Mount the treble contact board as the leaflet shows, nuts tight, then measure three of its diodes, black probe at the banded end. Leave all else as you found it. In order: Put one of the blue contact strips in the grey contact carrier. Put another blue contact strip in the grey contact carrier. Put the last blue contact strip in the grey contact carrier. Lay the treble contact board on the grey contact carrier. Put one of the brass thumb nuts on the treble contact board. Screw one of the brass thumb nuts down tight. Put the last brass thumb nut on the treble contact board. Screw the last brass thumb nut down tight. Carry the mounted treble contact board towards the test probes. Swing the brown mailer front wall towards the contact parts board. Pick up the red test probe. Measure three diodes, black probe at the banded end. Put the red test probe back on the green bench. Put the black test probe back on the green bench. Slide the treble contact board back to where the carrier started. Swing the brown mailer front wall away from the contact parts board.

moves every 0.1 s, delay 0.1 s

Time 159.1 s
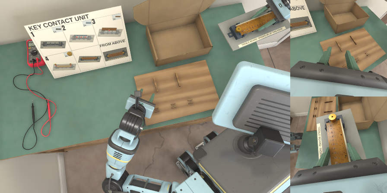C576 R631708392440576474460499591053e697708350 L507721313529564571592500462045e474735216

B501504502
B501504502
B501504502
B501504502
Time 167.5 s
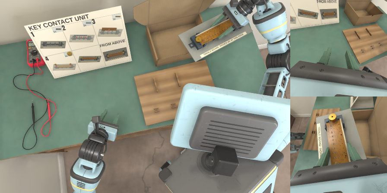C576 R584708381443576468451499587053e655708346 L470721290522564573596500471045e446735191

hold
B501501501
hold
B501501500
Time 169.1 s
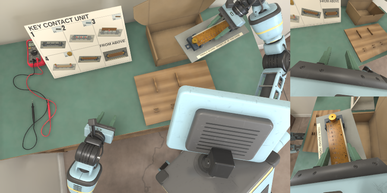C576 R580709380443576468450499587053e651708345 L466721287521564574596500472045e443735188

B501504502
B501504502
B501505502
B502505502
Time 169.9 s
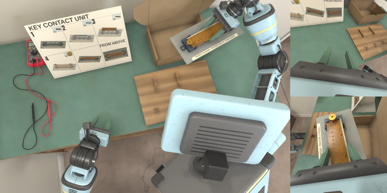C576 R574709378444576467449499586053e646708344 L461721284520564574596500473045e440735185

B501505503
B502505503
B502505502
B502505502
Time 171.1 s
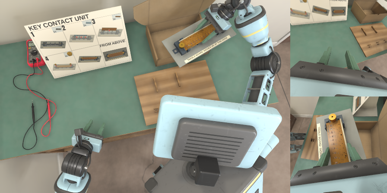C576 R565708375444576466447499585053e637708343 L454721279519564574597500475045e434735179

B501503501
B501502501
B501502501
hold
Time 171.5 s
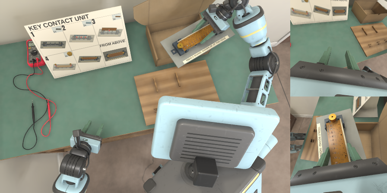C576 R563709374445576466447499585053e635708342 L453721278519564574597500476045e433735178

B500501501
hold
hold
hold
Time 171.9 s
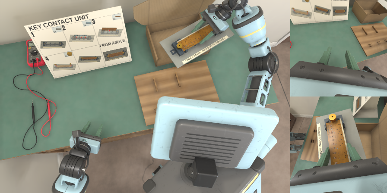C576 R563708374445576466447499585053e635708342 L452721277519564574597500476045e433735177

B501501500
hold
B500502501
hold
B501502501
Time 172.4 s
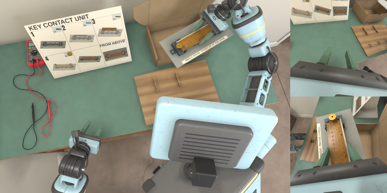C576 R562709374445576466447499585053e634708342 L452721277518564574597500476045e433735177

B501503501
B501503501
B501503501
B501503502
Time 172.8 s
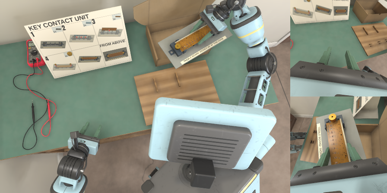C576 R560709373445576465446499584053e633708342 L450722276518564574597500476045e432735176

B501504502
B501504502
B502504502
B502505502
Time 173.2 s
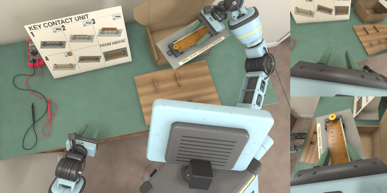C576 R558708372445576465446499584053e630708341 L448721275518564575597500477045e430735174

B501505502
B501505502
B501505503
B502505503
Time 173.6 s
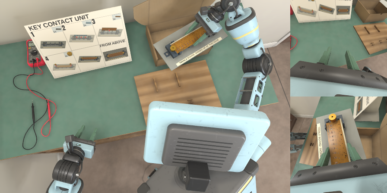C576 R555708371445576465445499584053e627708341 L446721273517564575597500477045e428735172

B502505502
B502505502
B501505502
B501505502
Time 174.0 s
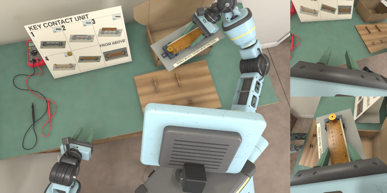C576 R551709370445576464445499583053e625708340 L444721271517564575598500478045e427735170

B501505502
B502505503
B502505503
B501504502
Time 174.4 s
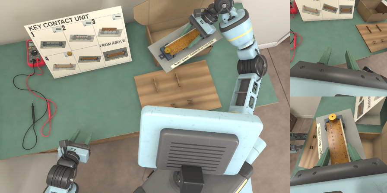C576 R548708369446576464444499583053e622708339 L441721269516564575598500479045e425735168

B501504502
B501504502
B501504501
B501503501
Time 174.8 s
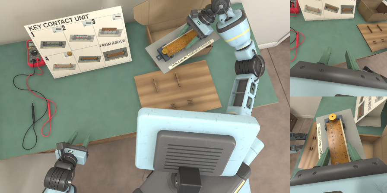C576 R546709368446576464443499582053e619708339 L439721267516564575598500479045e423735166

B501503502
B501503502
B501502501
B501502500
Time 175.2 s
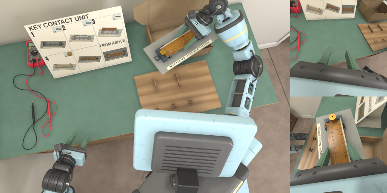C576 R543709367446576463443499582053e617708338 L437721266515564575598500480045e422735165

hold
B500501501
hold
hold
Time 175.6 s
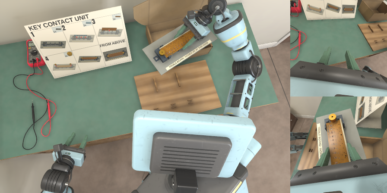C576 R543709367446576463443499582053e616708338 L437721265515564575598500480045e422735164

hold
B500501500
hold
B501502501
hold
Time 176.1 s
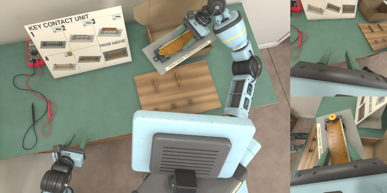C576 R542708367446576463443499582053e616708338 L436721265515564575598500480045e422735164

B501502501
B501503501
B501503501
B501503501
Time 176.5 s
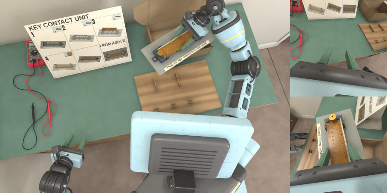C576 R540708366446576463443499582053e614708338 L435721264515564575598500481045e420735163

B501504502
B501504502
B501504502
B501504502
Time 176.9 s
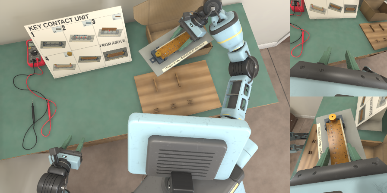C576 R538708365447576463442499582053e612708337 L433721263515564575598500481045e419735162

B501504502
B501505502
B502505502
B502505503
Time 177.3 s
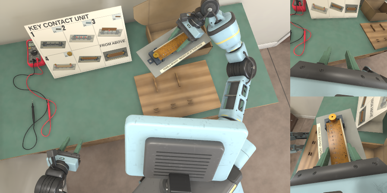C576 R535708364447576462442499581053e609708336 L431721260514564575598500482045e418735159

B502505503
B501505502
B501505502
B501505502
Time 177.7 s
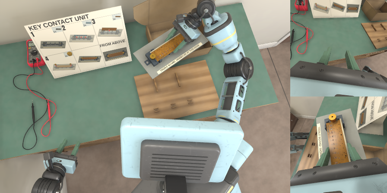C576 R532709363447576462441499581053e607708336 L429721259514564575598500482045e416735157

B502505502
B502505502
B502505503
B501505503
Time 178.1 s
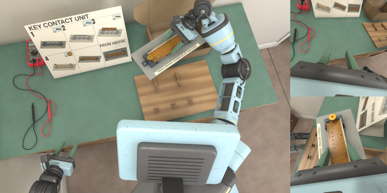C576 R528709361447576462440499580053e603708335 L426721256513564575599500483045e414735155

B501504502
B501504501
B501504502
B501504502
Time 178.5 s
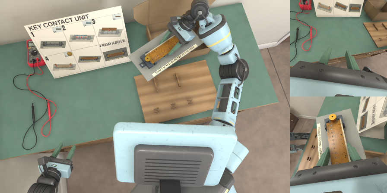C576 R526709360448576461440499580053e601708334 L424721255512564576599500484045e413735153

B501503502
B501503501
B501503501
hold
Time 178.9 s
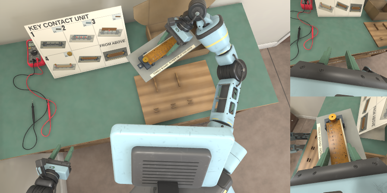C576 R524709359448576461440499580053e599708333 L422721253512564576599500484045e412735152

B501502501
hold
hold
hold
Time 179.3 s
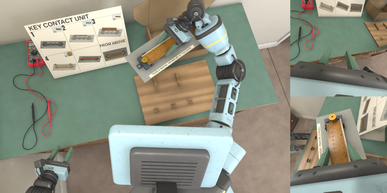C576 R523709359448576461439499580053e598708333 L422721253512564576599500484045e411735151

B500501501
hold
hold
B500501500
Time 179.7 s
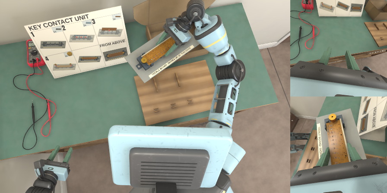C576 R522708358448576461439499579053e597708333 L421721252512564576599500485045e411735151

B501502500
hold
B501502501
B500503502
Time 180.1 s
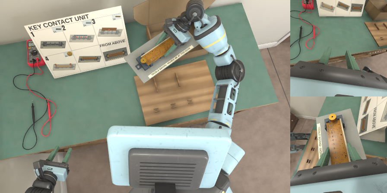C576 R522709358448576461439499579053e596708333 L421721252512564576599500485045e410735150

B500503502
B501503502
B502503501
B501504501
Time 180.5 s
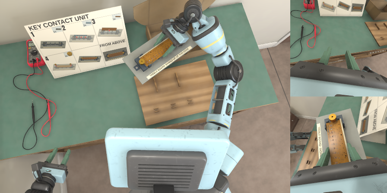C576 R520708357448576461439499579053e595708332 L419721250511564576599500485045e410735149

B501504502
B501505503
B502505502
B502505502
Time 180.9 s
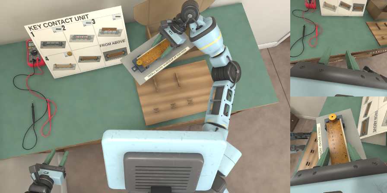C576 R517708356448576460438499579053e593708332 L417721248511564576599500486045e408735147

B501504502
B501505502
B501505502
B502505503
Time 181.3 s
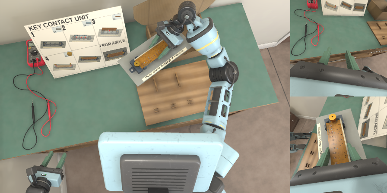C576 R514709355449576460438499578053e590708331 L415721247510564576599500486045e407735145

B502505503
B502505502
B501505502
B501505502
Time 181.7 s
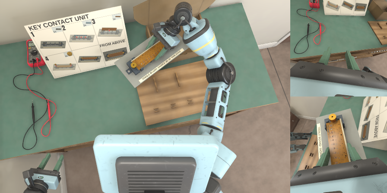C576 R511709353449576459437499578053e587708330 L413721244510564576599500487045e405735143

B501505502
B502505502
B502504503
B501504502
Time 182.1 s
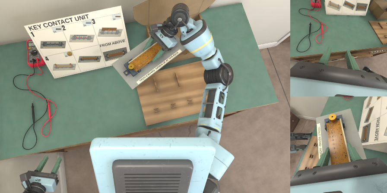C576 R508708352449576459437499577053e584708329 L410721242509564576599500488045e404735140

B501504502
B501504502
B501504502
B501503501
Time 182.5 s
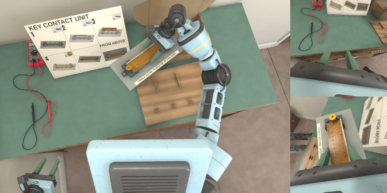C576 R505709350450576459436499577053e581708328 L408721240509564576599500489045e402735138

B501503501
hold
B501502501
hold
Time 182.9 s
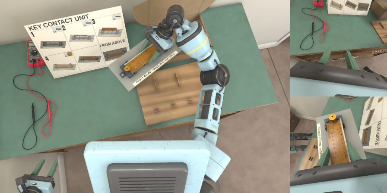C576 R504708350450576459436499577053e580708328 L407721239509564576599500489045e401735137

B500502501
hold
hold
hold
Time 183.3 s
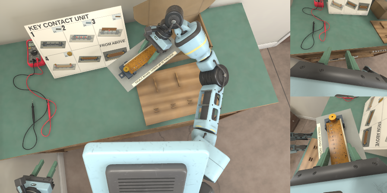C576 R503708349450576459436499577053e579708327 L407721238508564576599500489045e401735137

hold
B501501500
hold
B501502501
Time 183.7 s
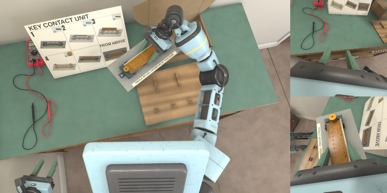C576 R503709349450576459436499577053e579708327 L406721239508564576599500489045e401735136

hold
B500502501
B501503502
B501503502
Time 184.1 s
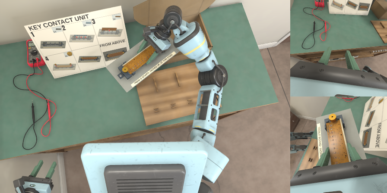C576 R502709349450576458436499577053e578708327 L406721238508564576599500489045e400735136

B501503501
B501504501
B501504502
B501504502
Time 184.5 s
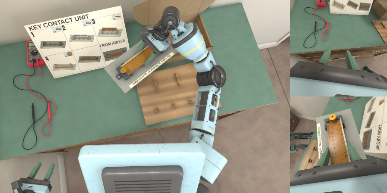C576 R500709347450576458435499576053e576708326 L404721236508564576599500490045e399735134

B501504502
B502505502
B502505502
B501505503
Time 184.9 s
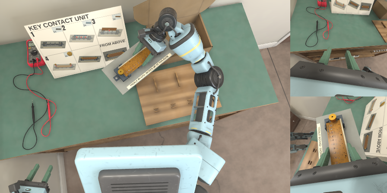C576 R497709346450576458435499576053e573708325 L402721234507564576600500490045e398735132

B501505503
B502505502
B502505502
B501505502
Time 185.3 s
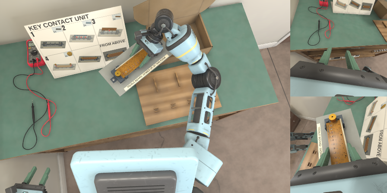C576 R494708344451576457434499575053e570708324 L400721232507564576600500491045e396735130

B501505502
B502505502
B502505503
B501505503
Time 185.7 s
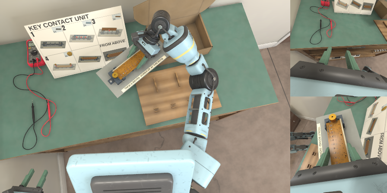C576 R490709343451576457434499575053e567708323 L397721229506564576600500492045e394735127

B501505502
B501504502
B501504502
B502504502
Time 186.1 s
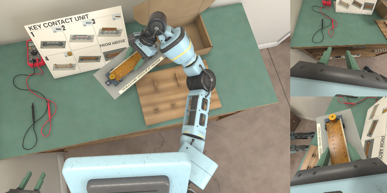C576 R488708341451576457433499574053e565708322 L396721227506564576600500493045e394735125

B502504502
B501503502
B500503501
B501503501
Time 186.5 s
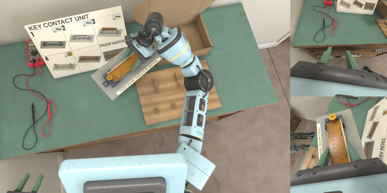C576 R485709340451576456433499574053e562708321 L394721225505564576600500493045e392735123

hold
B501502501
hold
B500502501
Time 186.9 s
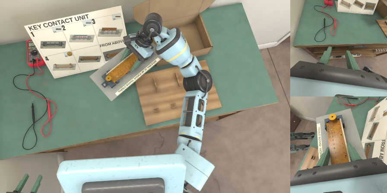C576 R484709339452576456432499574053e561708321 L393721225505564576600500493045e392735122

hold
hold
B501501500
B502504502
